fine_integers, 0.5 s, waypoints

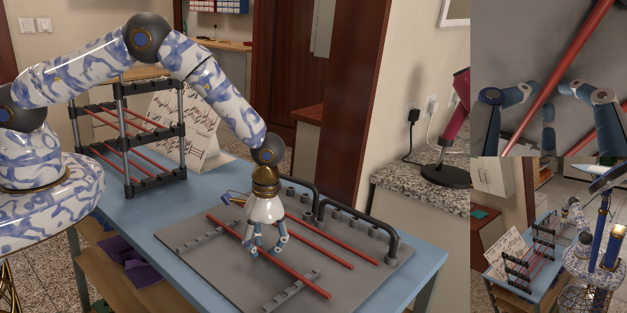R 423 -406 829, 0 0 -100, 100 1 0, 30, tips 0 -23 146, 20 12 146, -20 12 146. Base. Camera -97 -881 1366, 61 68 -40, 75 -66 2
42333,-40607,82871,-22116,-22288,66,3014,0,-2283,14638,1975,1155,14608,-2031,1183,14613,0,0,0

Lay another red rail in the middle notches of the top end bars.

42331,-40609,82875,-22120,-22288,65,1632,0,-1406,14642,1481,830,14611,-1537,858,14616,0,4,0
